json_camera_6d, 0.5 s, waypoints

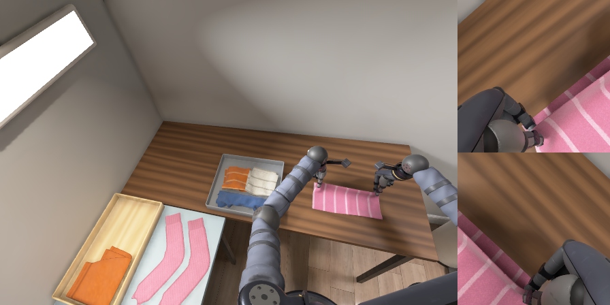R 630 168 958, -5 89 45, 12 -44 89, 0, tips 14 42 125, 17 51 126, 7 45 63, -10 43 56, -22 42 51. L 406 146 1011, 7 90 42, -42 41 -81, 0, tips 15 -48 124, 15 -61 125, 6 -45 63, -10 -43 56, -22 -42 51. Base. Camera 972, -14 -61 -78
{"right": {"position": [0.630, 0.168, 0.958], "rotation": [-0.992, -0.096, 0.082, 0.116, -0.442, 0.890], "gripper": 0.000, "thumb": [0.014, 0.042, 0.125], "index": [0.017, 0.051, 0.126], "middle": [0.007, 0.045, 0.063], "ring": [-0.010, 0.043, 0.056], "little": [-0.022, 0.042, 0.051]}, "left": {"position": [0.406, 0.146, 1.011], "rotation": [0.905, 0.120, -0.408, -0.420, 0.413, -0.809], "gripper": 0.000, "thumb": [0.015, -0.048, 0.124], "index": [0.015, -0.061, 0.125], "middle": [0.006, -0.045, 0.063], "ring": [-0.010, -0.043, 0.056], "little": [-0.022, -0.042, 0.051]}, "base": [0.000, 0.000, 0.000]}

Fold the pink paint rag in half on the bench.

{"right": {"position": [0.633, 0.172, 0.969], "rotation": [-0.992, -0.097, 0.087, 0.120, -0.418, 0.900], "gripper": 0.000, "thumb": [0.019, 0.075, 0.108], "index": [0.024, 0.017, 0.106], "middle": [0.007, 0.045, 0.063], "ring": [-0.011, 0.043, 0.056], "little": [-0.022, 0.042, 0.051]}, "left": {"position": [0.408, 0.149, 1.022], "rotation": [0.908, 0.122, -0.401, -0.416, 0.385, -0.824], "gripper": 0.000, "thumb": [0.019, -0.079, 0.109], "index": [0.021, -0.033, 0.112], "middle": [0.006, -0.045, 0.063], "ring": [-0.011, -0.042, 0.057], "little": [-0.022, -0.042, 0.051]}, "base": [0.000, 0.000, 0.000]}
